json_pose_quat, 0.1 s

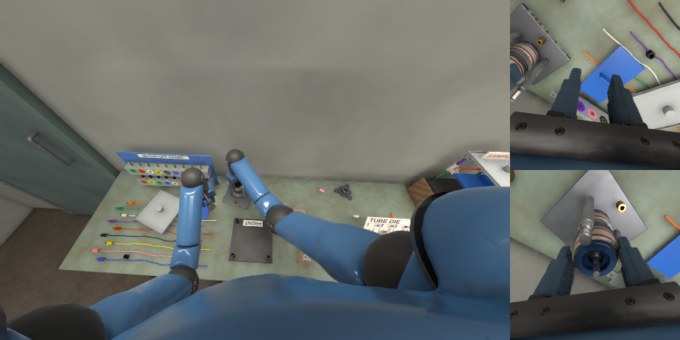R 585 -13 129, 4 2 -100, -53 85 0, 57. L 481 134 189, 9 -1 -100, -28 96 -4, 36. Base. Camera 102 -14 902, 58 -11 -81, -19 -98 0
{"right": {"position": [0.585, -0.013, 0.129], "rotation": [0.021, -0.276, 0.961, 0.006], "gripper": 0.057}, "left": {"position": [0.481, 0.134, 0.189], "rotation": [0.043, -0.142, 0.989, -0.014], "gripper": 0.036}, "base": [0.000, 0.000, 0.000]}

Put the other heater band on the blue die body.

{"right": {"position": [0.585, -0.012, 0.129], "gripper": 0.072}}
